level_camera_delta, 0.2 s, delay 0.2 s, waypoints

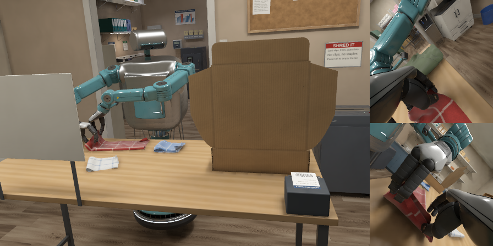R -513 490 1525, 39 91 -12, 87 -41 -28, 30, tips 15 25 124, 21 70 125, 4 70 125. L -499 477 1621, 7 100 -1, 99 -7 -16, 1, tips 16 -41 123, 21 -56 124, 4 -58 124. Base. Camera 536, -2 27 96, 100 7 0

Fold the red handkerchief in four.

R495501497500500500487t500506500i500493500m500493500 L500500500500500500499t500496499i500504499m500502499 B500500500
